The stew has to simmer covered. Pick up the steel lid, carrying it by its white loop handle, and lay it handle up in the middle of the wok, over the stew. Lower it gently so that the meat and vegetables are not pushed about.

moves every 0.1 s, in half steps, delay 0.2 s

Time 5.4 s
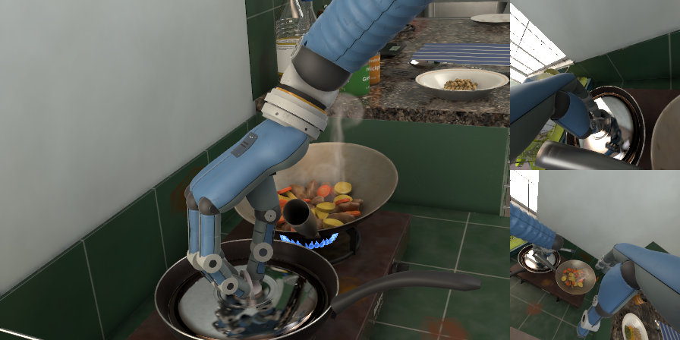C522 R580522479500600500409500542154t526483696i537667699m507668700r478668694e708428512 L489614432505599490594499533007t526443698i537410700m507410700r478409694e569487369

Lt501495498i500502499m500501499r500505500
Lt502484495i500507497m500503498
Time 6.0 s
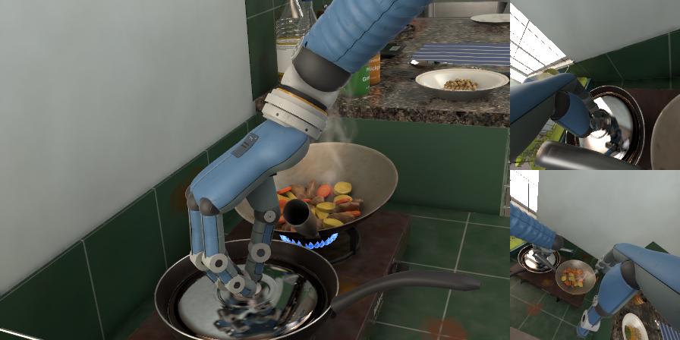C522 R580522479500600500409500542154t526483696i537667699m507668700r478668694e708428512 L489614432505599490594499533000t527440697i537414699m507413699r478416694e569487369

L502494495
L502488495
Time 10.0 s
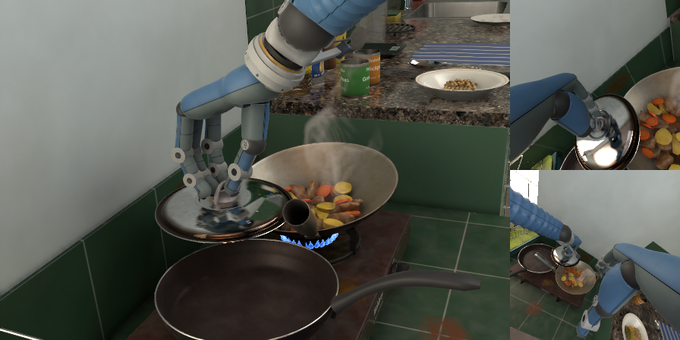C522 R580522479500600500409500542154t526483696i537667699m507668700r478668694e708427512 L484597476487599499582511443000t527438697i536414699m507413699r478417694e567487366

L570476574509532505500
L578474572508530503500
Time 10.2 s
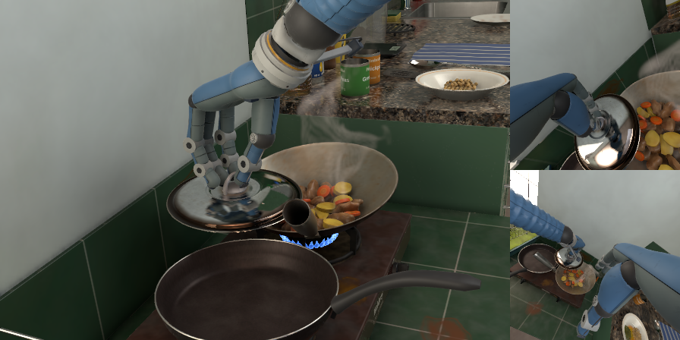C522 R580522479500600500409500542154t526483696i537667699m507668700r478668694e708427512 L489596482486599502575512436000t527438697i537414699m507413699r478417694e567488367

L586474569507528501500e516524517
L593480557504526498500e512522512
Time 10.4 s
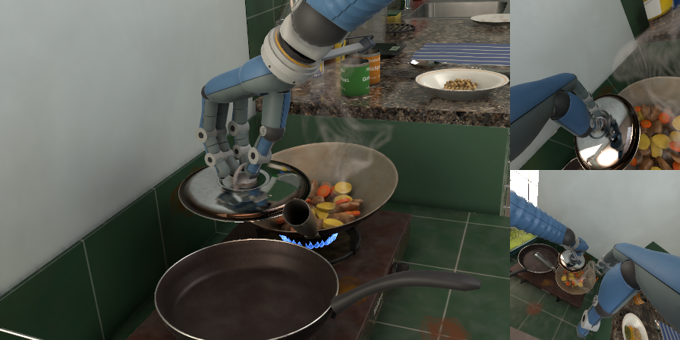C522 R580522479500600500409500542154t526483696i537667699m507668700r478668694e707427512 L494595488485599505569515429000t527438697i537414699m507413699r478417694e569488368

L596486543501524497500
L594498519497520493500
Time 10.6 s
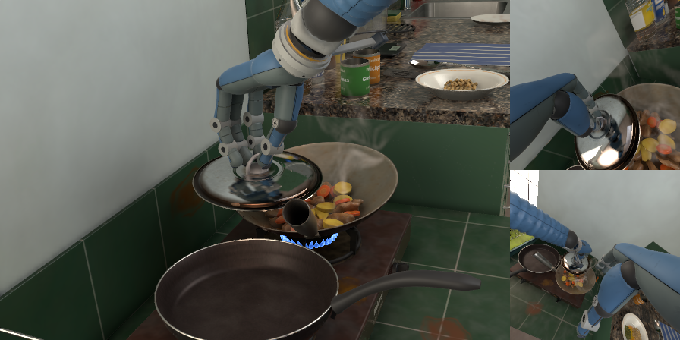C522 R580522479500600500409500542154t526483696i537667699m507668700r478668694e707427512 L500593494485599508564516425000t527438697i537414699m507413699r478417694e570487369

L592508500493516490500
L582524483491512489500
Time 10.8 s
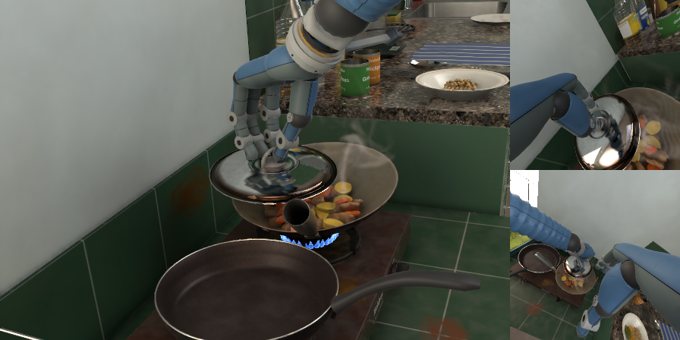C522 R580522479500600500409500542154t526483696i537667699m507668700r478668694e707428512 L507593498486599508559515421000t527438697i537414699m507413699r478417694e571487370

L569536473488508488500
L550542475
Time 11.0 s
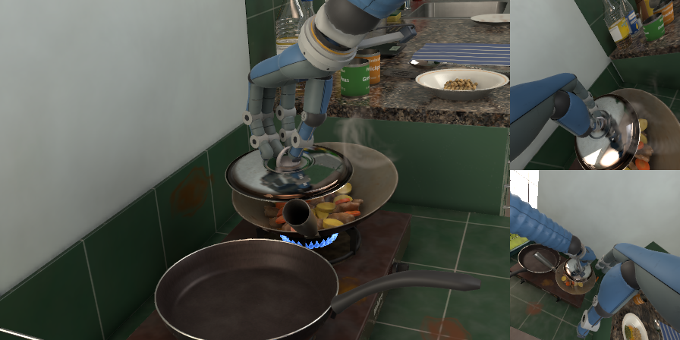C522 R580522479500600500409500542154t526483696i537667699m507668700r478668694e707428512 L514594498488599507556512418000t527438697i537414699m507413699r478417694e571485370

L532538479494502492500
L520526487
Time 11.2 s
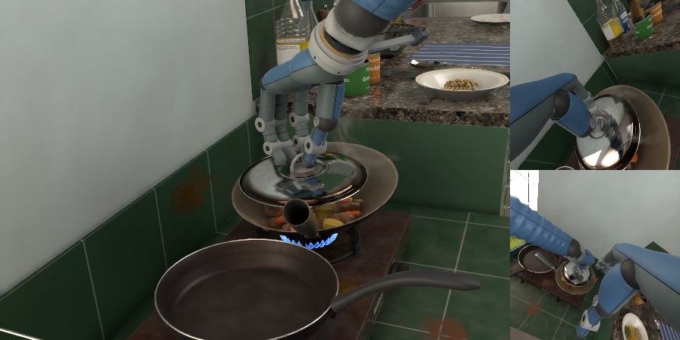C522 R580522479500600500409500542154t526483696i537667699m507668700r478668694e707428512 L519597496491600504554508416000t527438697i537414699m507413699r478417694e571484370

L511512491
hold
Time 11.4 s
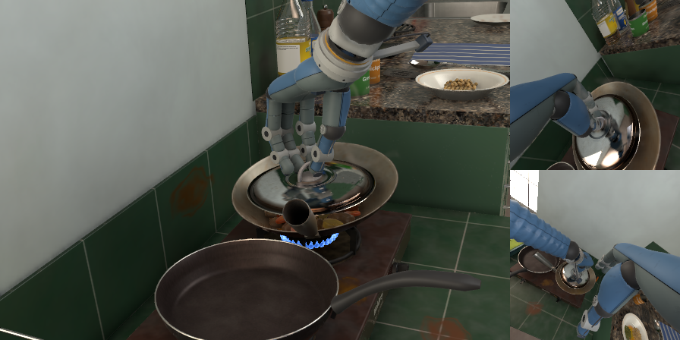C522 R580522479500600500409500542154t526483696i537667699m507668700r478668694e707428512 L521601495493600502554506416000t527438697i537414699m507413699r478417694e571485370

hold
hold
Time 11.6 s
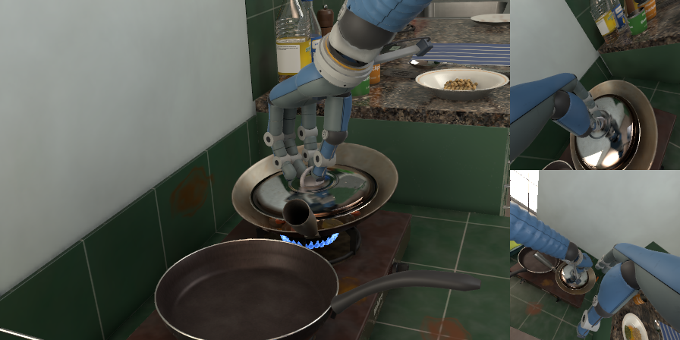C522 R580522479500600500409500542154t526483696i537667699m507668700r478668694e707428512 L522602494494600502554505416000t527438697i537414699m507413699r478417694e570486370

L503496497
L503502497
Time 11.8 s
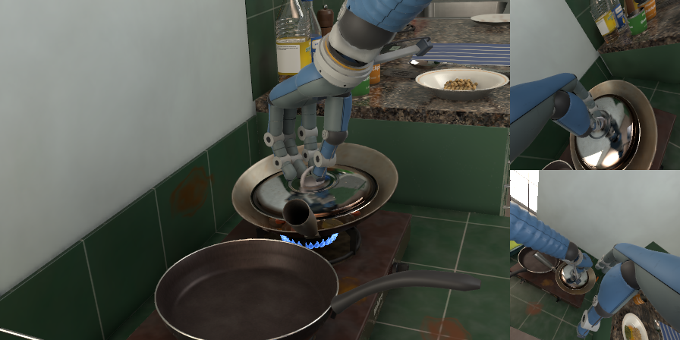C522 R580522479500600500409500542154t526483696i537667699m507668700r478668694e707428512 L522602494494600502554505416000t527438697i537414699m507413699r478417694e570486370

L503506497
L503510497499500503500
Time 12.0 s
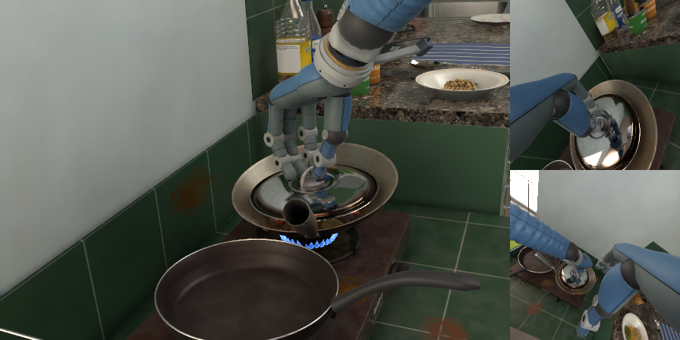C522 R580522479500600500409500542154t526483696i537667699m507668700r478668694e707428512 L522602494494600502554505416000t527438697i537414699m507413699r478417694e570487370

L503510497
L503508497
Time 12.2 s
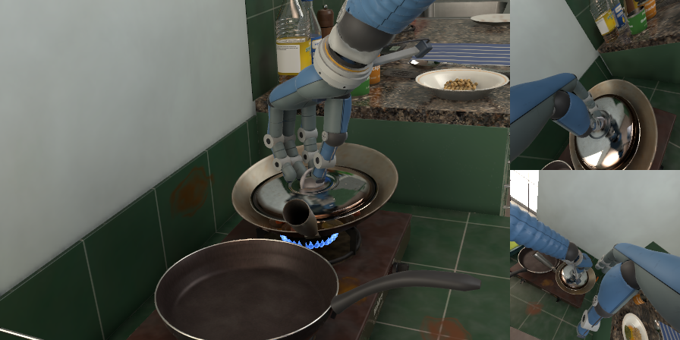C522 R580522479500600500409500542154t526483696i537667699m507668700r478668694e707428512 L522603495494600502554505416000t527438697i537414699m507413699r478417694e570487370

L504506494
L504504494
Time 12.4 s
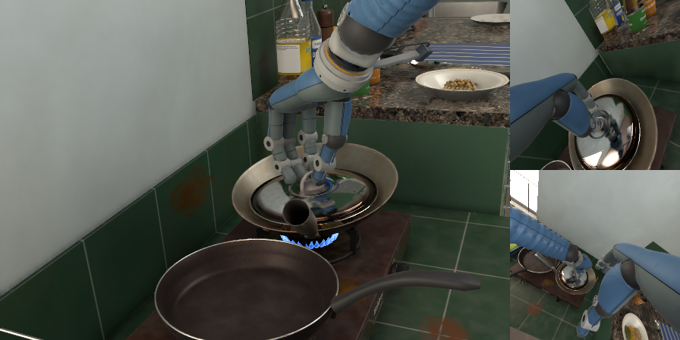C522 R580522479500600500409500542154t526483696i537667699m507668700r478668694e707428512 L522604495494600501554505416000t527438697i537414699m507413699r478417694e571489370

L504502494
L505500496
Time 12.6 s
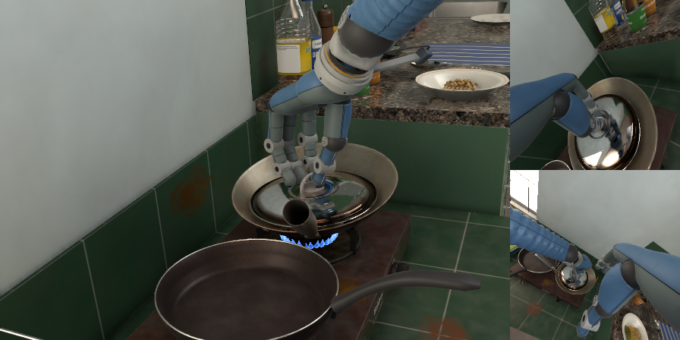C522 R580522479500600500409500542154t526483696i537667699m507668700r478668694e707428512 L522605495493600501554505416000t527438697i537414699m507413699r478417694e571489371

L503498497
L505498496
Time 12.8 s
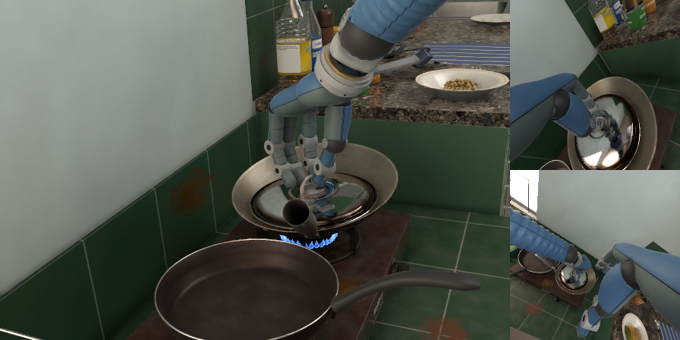C522 R580522479500600500409500542154t526483696i537667699m507668700r478668694e707428512 L522606494493600501554505416000t527438697i537414699m507413699r478417694e571490371

hold
hold
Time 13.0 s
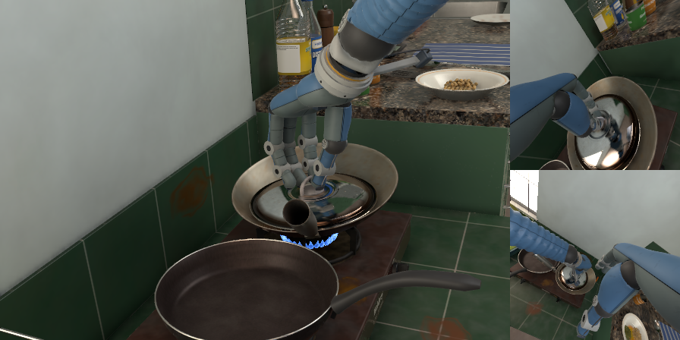C522 R580522479500600500409500542154t526483696i537667699m507668700r478668694e707428512 L522606495493600501554505416000t527438697i537414699m507413699r478417694e571490371

hold
hold
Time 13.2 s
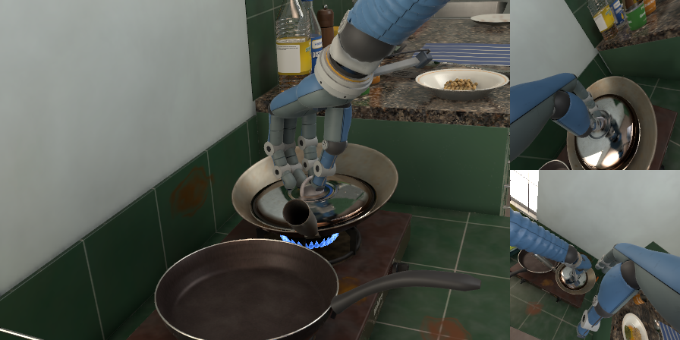C522 R580522479500600500409500542154t526483696i537667699m507668700r478668694e707428512 L522607495493600501554505416000t527438697i537414699m507413699r478417694e571490371

Lt500483494i499512495m501506497
Lt500494498i500504498m500502499
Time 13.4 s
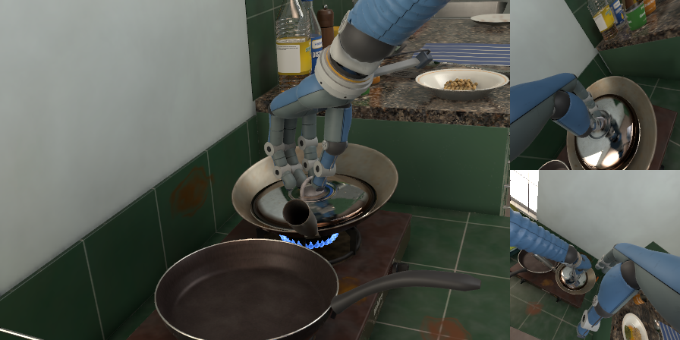C522 R580522479500600500409500542154t526483696i537667699m507668700r478668694e707428512 L522607495493600501554505416000t527438697i537414699m507413699r478417694e572490371

Lt500501500i500499500m500499500r500499500
Lt500502500i500498500m500498500r500497500
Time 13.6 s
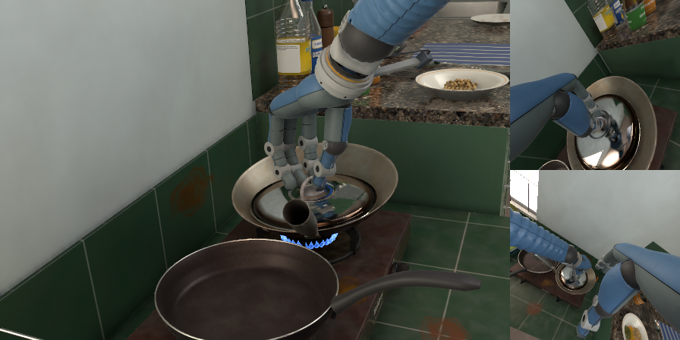C522 R580522479500600500409500542154t526483696i537667699m507668700r478668694e707428512 L522607495493600501554505416000t526439697i537414699m507413699r478417694e572490371

Lt500503500i500497500m500497500r500496500
Lt500503500i500496500m500496500r500495500
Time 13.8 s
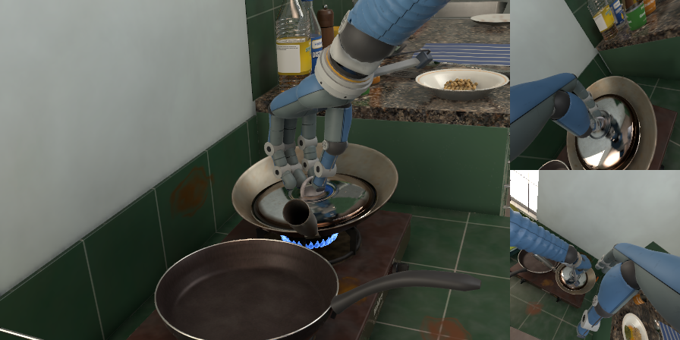C522 R580522479500600500409500542154t526483696i537667699m507668700r478668694e707428512 L522607495493600501554505416002t526440697i537412699m507412699r478417694e572490371

Lt500513500i500486500m500487500r500481500
Lt500513500i500485500m500486500
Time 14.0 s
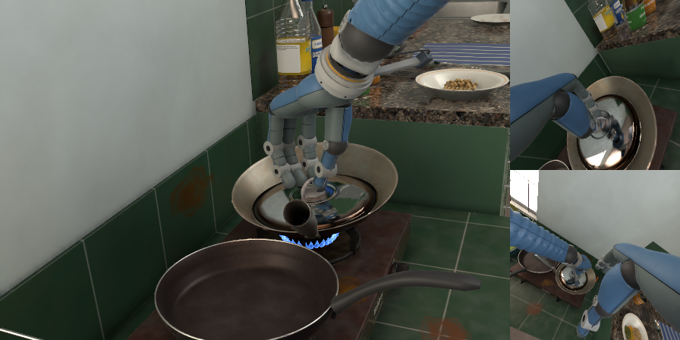C522 R580522479500600500409500542154t526483696i537667699m507668700r478668694e707428512 L522607495493600501554505416006t526442697i537410699m507410699r478414694e572490371

Lt500510501r500485500
Li500495501
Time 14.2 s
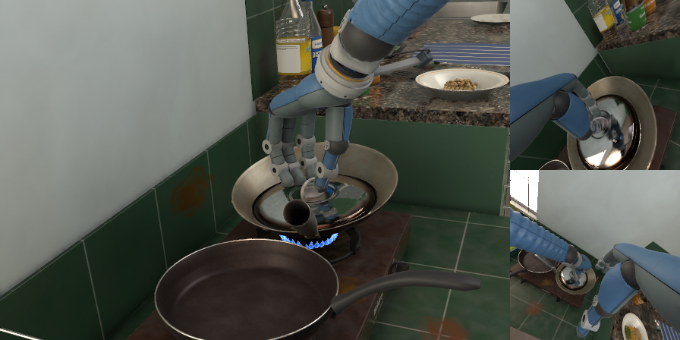C522 R580522479500600500409500542154t526483696i537667699m507668700r478668694e707428512 L522606495493600501554505416020t526449697i537403699m507402699r478404694e572490371

hold
hold
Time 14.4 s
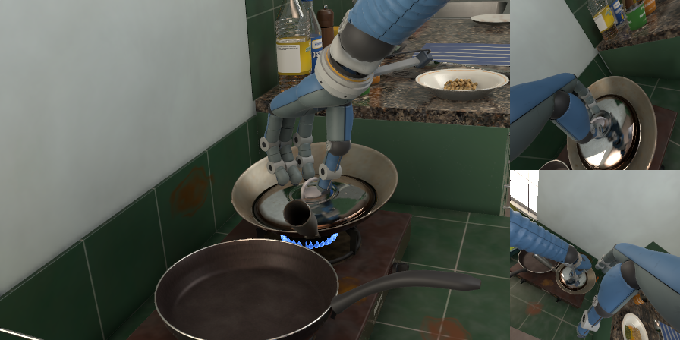C522 R580522479500600500409500542154t526483696i537667699m507668700r478668694e707428512 L522607495493600501554505416033t526455698i537395699m507396699r478395694e572490371

hold
L504480494
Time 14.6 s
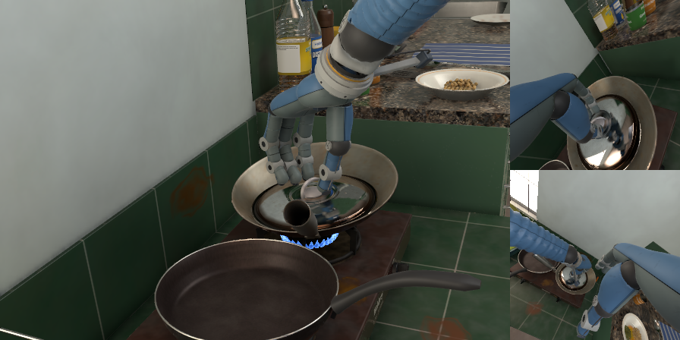C522 R580522479500600500409500542154t526483696i537667699m507668700r478668694e707428512 L522607495493600501554505416035t526456698i537394700m507395699r478394694e572490371

L505462491e493496490
L508434483
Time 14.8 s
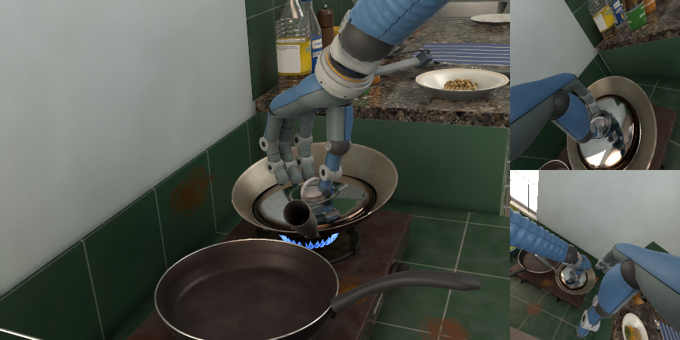C522 R580522479500600500409500542154t526483696i537667699m507668700r478668694e707428512 L522607495493600501554505416035t526456698i537394700m507395699r478394694e572490371

L510410474t500503500i500497500m500496501r500497500
L516390462t500508500i500493500m500492501r500493500
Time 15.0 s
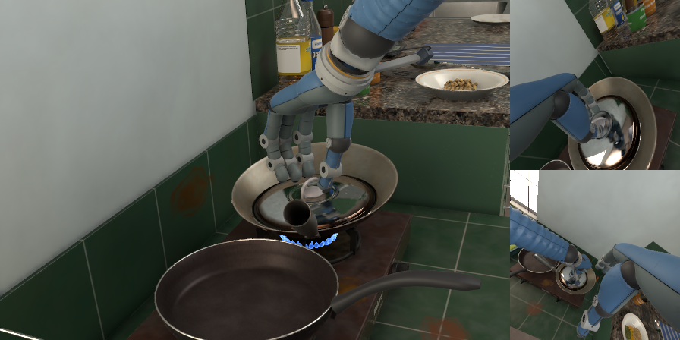C522 R580522479500600500409500542154t526483696i537667699m507668700r478668694e707428512 L522604494493600502554505416035t526456698i537394700m507395699r478394694e571489370

L523376453r500493500
L526368445m500496500e484388450
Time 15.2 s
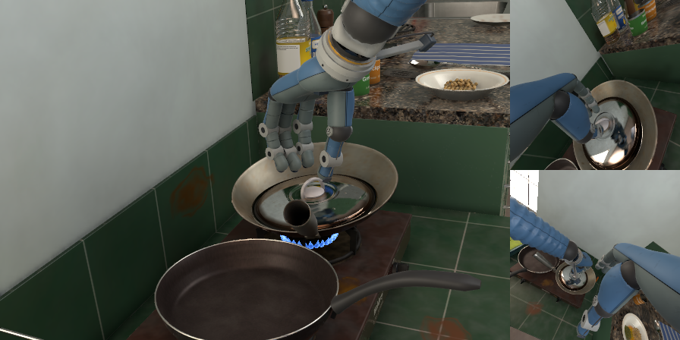C522 R580522479500600500409500542154t526483696i537667699m507668700r478668694e707427512 L522598492493600502554506416038t526457698i537393700m507393700r478392694e570482369

L527368438
L528372435
